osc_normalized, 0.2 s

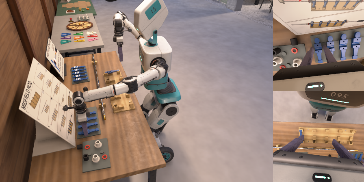R 303 -36 265, 0 0 -100, 0 100 0, 128. L 580 494 31, 0 0 -100, 12 -99 0, 44. Base. Camera 382 1447 994, -11 -80 -59, -99 15 -2

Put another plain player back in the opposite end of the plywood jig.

[0.000, 0.000, 0.000, 0.000, 0.000, 0.000, -1.00, -0.002, 0.005, -0.033, 0.000, 0.000, 0.000, 0.31, 0.000, 0.000, 0.000]
